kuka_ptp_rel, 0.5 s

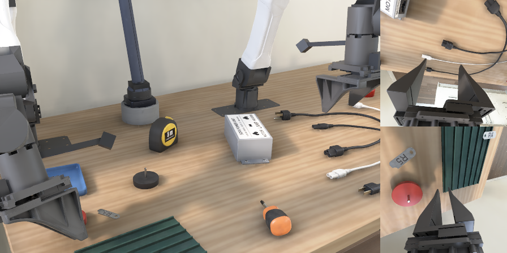R joints -5 12 120 23 80 71, 449 -262 28, 43 14 -89, 85 26 46, 21. L joints 1 19 81 74 90 4, 399 293 122, 10 0 -99, -6 100 0, 75. Camera 960 -330 407, -82 41 -39, 45 89 0

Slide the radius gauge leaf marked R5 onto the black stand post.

R: PTP_REL {A1 4.39, A2 1.06, A3 -8.99, A4 11.57, A5 3.75, A6 -18.52}
R: GRIP(21.2)
